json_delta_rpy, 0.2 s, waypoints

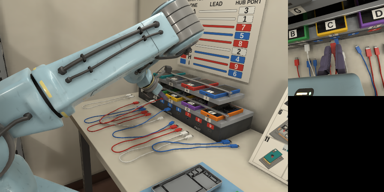R 698 -117 917, 61 -43 -67, -58 -81 -1, 11. Base. Camera -95 -330 1213, 88 33 -34, 37 -93 3

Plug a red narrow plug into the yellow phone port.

{"arm": {"position": {"x": 10.1, "y": -7.7, "z": -4.4}, "rotation": {"roll": 0.0, "pitch": -0.1, "yaw": 0.1}, "grip": 0.10}, "base": {"forward": -0.1, "left": -0.2, "turn_left": 0.0}}
